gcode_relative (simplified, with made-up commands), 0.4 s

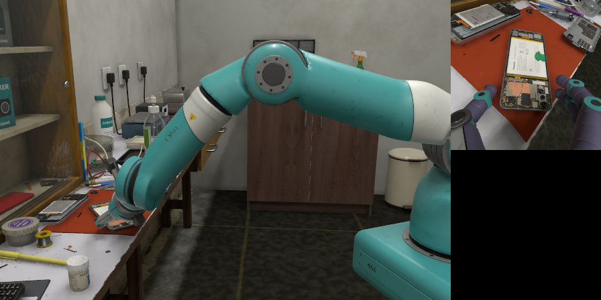R 512 -394 30, 8 -83 -55, -94 -25 24, 71, tips 0 -43 122, 10 42 123, -10 42 123. Camera 592 433 369, -34 -91 -25, -94 35 -1

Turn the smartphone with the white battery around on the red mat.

G91 G1 X-21.3 Y-5.9 Z-4.5 A0.0 B0.2 C5.1 S71.7
